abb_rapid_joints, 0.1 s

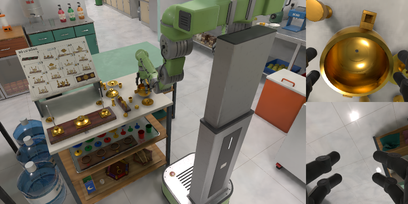R joints 44 -23 72 78 123 150 12, 390 -465 233, 22 -10 -97, 42 91 0, 45, tips 18 -31 147, 18 31 147, -18 30 147, -18 -31 147. L joints -9 14 14 78 129 135 141, 534 127 68, 0 0 -100, -100 -4 0, 113, tips 18 64 146, 18 -64 147, -18 -64 146, -18 65 147. Torso joints 774. Base. Camera -589 724 901, 68 -41 -61, -53 -85 -3
T_ROB_R: MoveAbsJ [43.7,-23.2,72.0,78.3,123.2,150.0,11.7], vmax, fine, tool0;
T_ROB_R: g_MoveTo 45.4;
T_ROB_R: Set_thumb [18.4,-30.8,146.5];
T_ROB_R: Set_index [18.4,30.6,146.5];
T_ROB_R: Set_middle [-18.4,30.5,146.6];
T_ROB_R: Set_ring [-18.4,-31.2,146.6];
T_ROB_L: MoveAbsJ [-9.0,14.4,14.3,78.0,129.2,135.2,140.5], vmax, fine, tool0;
T_ROB_L: g_MoveTo 112.6;
T_ROB_L: Set_thumb [18.3,64.5,146.3];
T_ROB_L: Set_index [18.4,-64.1,147.0];
T_ROB_L: Set_middle [-18.4,-64.4,146.4];
T_ROB_L: Set_ring [-18.4,64.6,147.1];
Set_torso [774.4];
Set_base [0.0,0.0,0.0];

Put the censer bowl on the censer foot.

T_ROB_R: g_MoveTo 45.8;
T_ROB_R: Set_thumb [18.4,-31.0,146.6];
T_ROB_R: Set_index [18.4,30.9,146.6];
T_ROB_R: Set_middle [-18.4,30.8,146.6];
T_ROB_R: Set_ring [-18.4,-31.5,146.6];
T_ROB_L: MoveAbsJ [-8.9,14.4,14.3,78.0,129.2,135.3,140.5], vmax, fine, tool0;
T_ROB_L: g_MoveTo 100.2;
T_ROB_L: Set_thumb [18.3,56.0,146.3];
T_ROB_L: Set_index [18.4,-56.7,146.0];
T_ROB_L: Set_middle [-18.4,-55.4,146.4];
T_ROB_L: Set_ring [-18.4,57.6,146.1];
Set_base [-0.1,-0.2,0.0];
